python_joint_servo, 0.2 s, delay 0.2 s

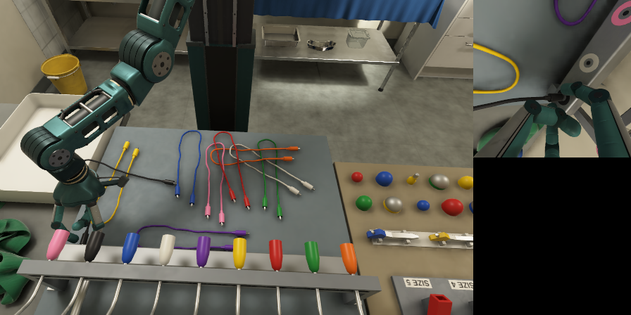R joints 35 36 48 -3 -89 -34, 548 -277 908, 56 0 -83, 83 -1 56, 36, tips 0 30 107, 21 12 152, -21 12 152. Torso joints 824. Base. Camera 780 68 1526, -61 0 -79, -3 100 3
arm.servo_j([0.610, 0.624, 0.840, -0.056, -1.550, -0.600])
arm.gripper.move(0.036)
arm.move_thumb(0.000, 0.030, 0.107)
arm.move_index(0.021, 0.012, 0.152)
arm.move_middle(-0.021, 0.012, 0.152)
torso.move(0.824)
base.move(0.000, 0.000, 0.000)

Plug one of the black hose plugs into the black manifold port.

arm.servo_j([0.644, 0.593, 0.885, -0.065, -1.560, -0.696])
arm.gripper.move(0.035)
arm.move_index(0.020, 0.012, 0.152)
